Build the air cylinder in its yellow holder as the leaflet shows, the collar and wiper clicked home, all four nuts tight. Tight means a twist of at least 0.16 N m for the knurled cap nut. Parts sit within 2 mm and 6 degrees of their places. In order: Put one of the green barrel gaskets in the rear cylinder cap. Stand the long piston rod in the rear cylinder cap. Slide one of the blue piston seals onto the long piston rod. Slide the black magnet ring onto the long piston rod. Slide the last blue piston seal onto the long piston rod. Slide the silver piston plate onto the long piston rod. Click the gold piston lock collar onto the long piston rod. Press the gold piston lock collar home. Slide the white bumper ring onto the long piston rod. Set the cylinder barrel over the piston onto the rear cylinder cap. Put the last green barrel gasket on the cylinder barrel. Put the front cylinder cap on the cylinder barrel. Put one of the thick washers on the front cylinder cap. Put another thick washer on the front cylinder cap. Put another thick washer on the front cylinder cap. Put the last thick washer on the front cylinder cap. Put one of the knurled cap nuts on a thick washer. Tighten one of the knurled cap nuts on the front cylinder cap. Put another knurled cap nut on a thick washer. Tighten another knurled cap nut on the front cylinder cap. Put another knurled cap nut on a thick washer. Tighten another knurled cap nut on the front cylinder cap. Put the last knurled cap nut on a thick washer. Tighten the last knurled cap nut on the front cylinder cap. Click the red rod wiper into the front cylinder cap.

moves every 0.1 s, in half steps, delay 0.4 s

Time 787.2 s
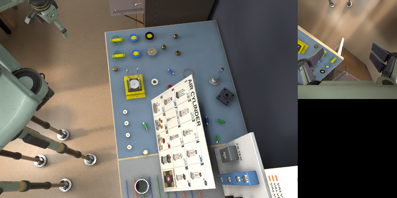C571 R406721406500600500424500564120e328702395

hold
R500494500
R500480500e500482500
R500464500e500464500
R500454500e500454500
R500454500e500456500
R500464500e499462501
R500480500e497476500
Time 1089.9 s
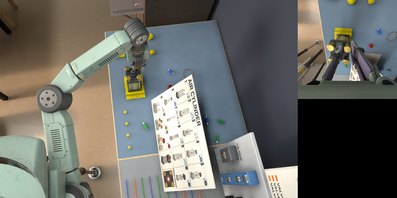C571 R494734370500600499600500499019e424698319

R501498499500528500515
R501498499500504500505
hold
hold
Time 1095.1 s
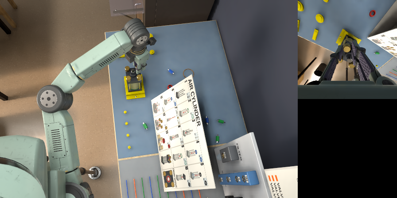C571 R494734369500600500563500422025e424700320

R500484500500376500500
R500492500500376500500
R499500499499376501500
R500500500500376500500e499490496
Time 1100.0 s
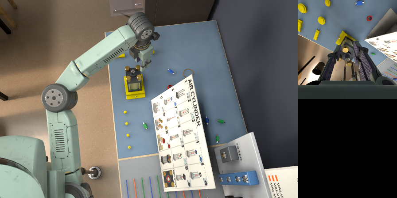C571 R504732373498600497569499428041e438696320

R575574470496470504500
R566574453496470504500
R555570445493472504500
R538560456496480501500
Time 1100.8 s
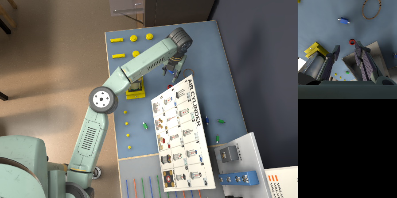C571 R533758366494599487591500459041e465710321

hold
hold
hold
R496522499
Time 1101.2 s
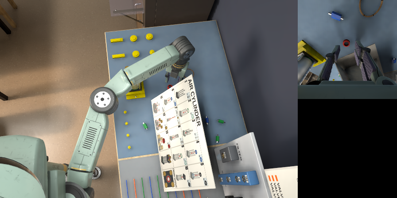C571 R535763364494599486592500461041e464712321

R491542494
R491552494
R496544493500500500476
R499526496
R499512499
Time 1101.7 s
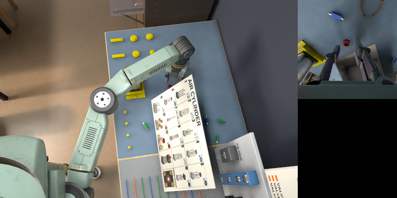C571 R534766364494599486592500461041e463714322

hold
hold
hold
R500488500
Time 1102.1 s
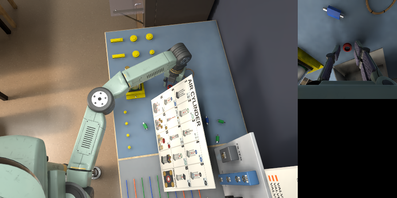C571 R533773363494599486592500461030e461717323

R497472503500498500500
R484442510500492500500
R469420520500486500500
R452406529500482500500
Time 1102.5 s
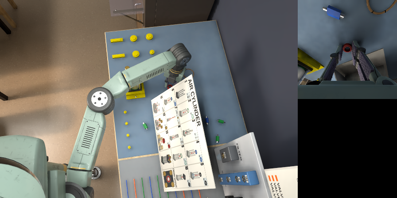C571 R533773363494599486592500461025e461717323

R445406533500480500500
R441408534500478500500
R441408534499478501500
R437408530499476501500
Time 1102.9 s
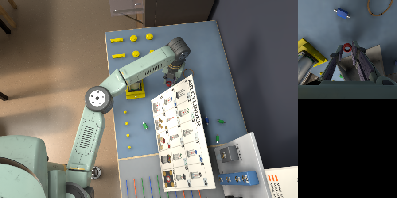C571 R527758366496599486595500469024e458709322

R435412523500476500500
R425418510501474501500
R418428495499472501500
R414454468499474501500
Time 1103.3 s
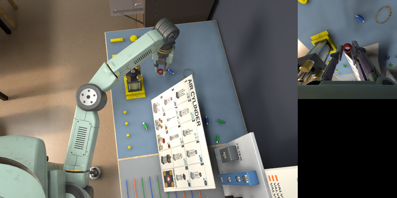C571 R515738373498599485599499485024e454700321

R419482445499478501500
R439504448499484501500
R460516463497490500500
R484516485
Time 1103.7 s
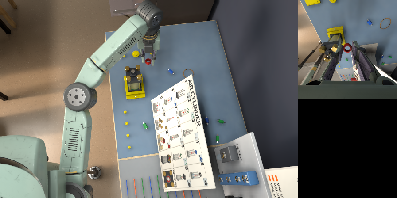C571 R498724372501599485600500505024e438692319

hold
R501500499
hold
hold
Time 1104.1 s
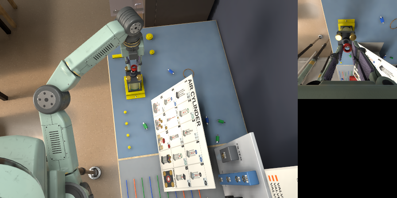C571 R489726364502599485599500513024e422692317

hold
R499504501
R499508501
R499512501
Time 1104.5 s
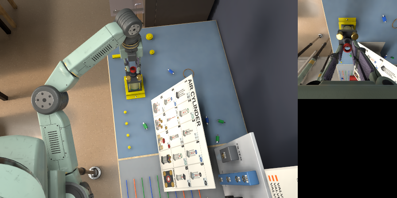C571 R489725364502599485599500513024e423692317

R500516500
R500518500
R500516500
R500510500
hold
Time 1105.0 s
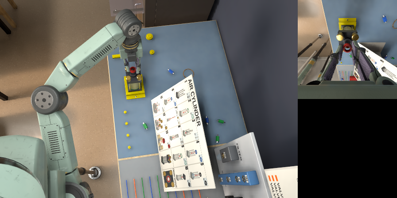C571 R489727364502599485599500513024e422693317

hold
R500500500501500499514
R500500500501500499506
R500500500500500500500
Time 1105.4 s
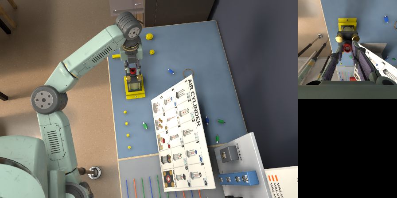C571 R489730364502599485599500513024e421694317

hold
hold
hold
R500500500510500501500
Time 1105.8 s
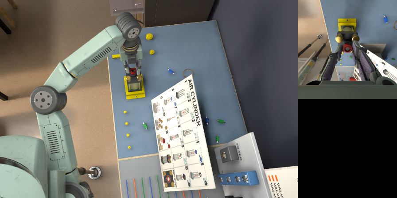C571 R489730364502599485599500513031e421695317

R500500497518500501500
R499500496520500503500
R500500497517500503500
R501500499510500501500
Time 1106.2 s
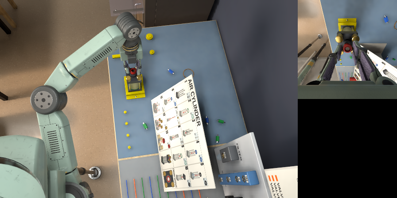C571 R489730364501599490599500513031e420694317

hold
hold
R500502500500500500488
hold
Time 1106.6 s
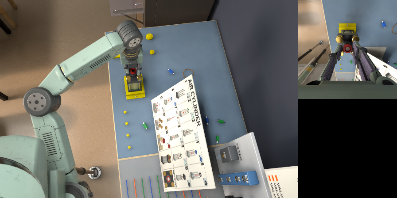C571 R489730363500600500599500513031e416692315

hold
hold
hold
R500510500500500500493
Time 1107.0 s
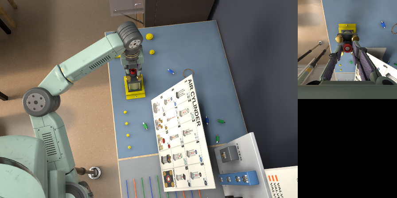C571 R489730363500600500599500513025e416692315

R500518500500500500504
R499518501
hold
hold
hold
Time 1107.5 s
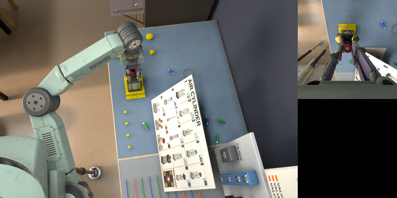C571 R489732363500600500599500513025e416692315

hold
R499504501499500501515
R499500501499500501506
hold
R501498501
R500488500
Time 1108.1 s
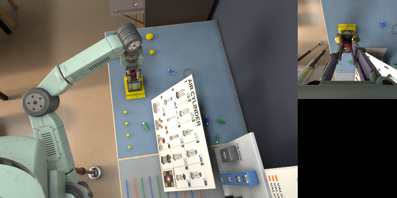C571 R489732363501600500599499513025e415693315

R500480500
R500484500
hold
hold
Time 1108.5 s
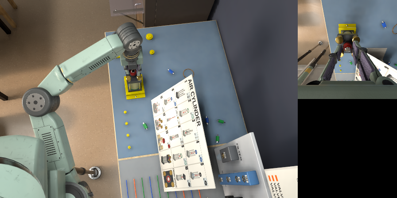C571 R489731363500600499599500513031e416692315

R500500500500500500488
hold
hold
hold
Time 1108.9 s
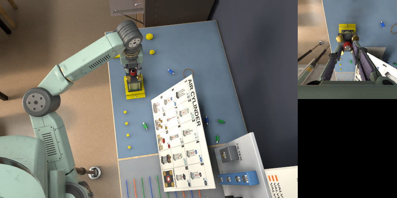C571 R489729363500600499599500513031e417691315

hold
R500508500
R500514500
R500520500
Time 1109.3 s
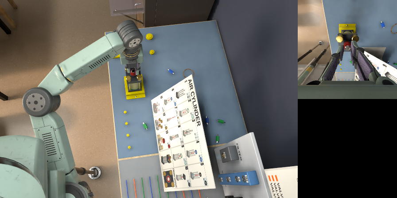C571 R489729363500600499599500513019e417691315

R500518500
R500512500
hold
hold
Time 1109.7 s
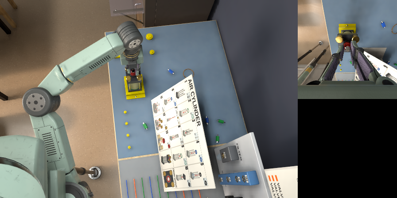C571 R489732363500600499599500513019e416692315

R500486500500500500511
R496464499500500500540e507492499
R476450496500500500540e493490493
R455456495500500500540e475498492
R435468492500500500540e455504486
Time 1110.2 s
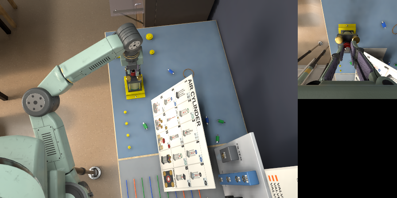C571 R489732363500600500599500513019e416692315

R432480489499500501538e449504480
R442486490e457498480
R460490495
R480496497
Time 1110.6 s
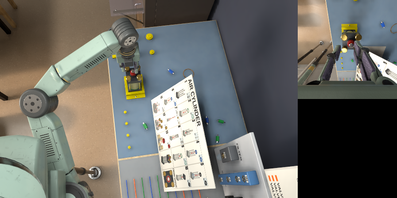C571 R482723362501600500599499513046e411692313

hold
R500500500
hold
hold
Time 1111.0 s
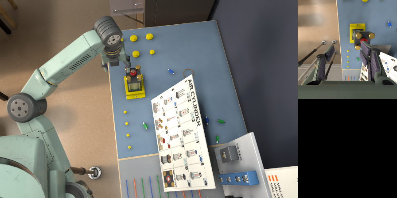C571 R472720361500600500599500513079e404691310

hold
hold
hold
hold
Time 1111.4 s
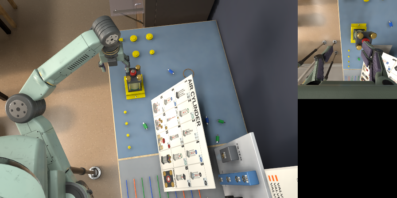C571 R471720361500600500599500513080e404691310

hold
hold
hold
hold
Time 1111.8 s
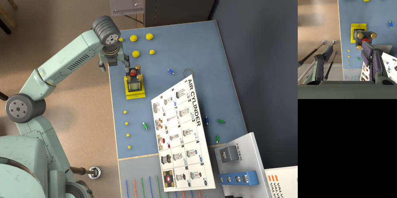C571 R471720361500600500599500513080e404691310

done
